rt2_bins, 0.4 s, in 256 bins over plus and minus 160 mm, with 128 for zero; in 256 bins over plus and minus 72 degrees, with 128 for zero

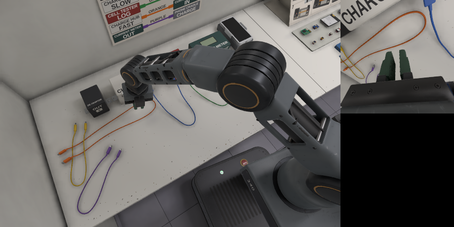R 412 -450 97, 12 -2 -99, -98 15 -12, 13. Base. Camera 436 -60 793, -15 -40 -90, -93 37 -1

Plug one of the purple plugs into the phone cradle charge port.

0 178 171 128 126 116 103 220 128 128 128
